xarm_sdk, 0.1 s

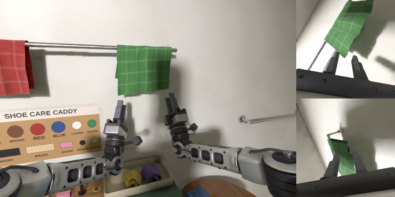R 709 -187 1178, 62 10 78, 77 13 -62, 34. L 681 14 1160, 60 -17 78, 75 -21 -62, 34. Base. Head -8 12. Camera 132 -13 1303, 97 -14 -21, -14 -99 0
right.set_servo_cartesian([709.1, -186.9, 1178.4, -38.6, 0.3, -80.6])
right.set_gripper_position(265)
left.set_servo_cartesian([680.6, 13.7, 1159.7, -38.4, -0.1, -105.7])
left.set_gripper_position(259)
base.move(0.0, 0.0, 0.0)
head.move(-8.0, 12.0)

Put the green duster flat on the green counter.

right.set_servo_cartesian([717.2, -187.0, 1189.4, -38.1, 0.2, -80.6])
left.set_servo_cartesian([690.0, 15.4, 1171.7, -38.2, 0.0, -105.7])
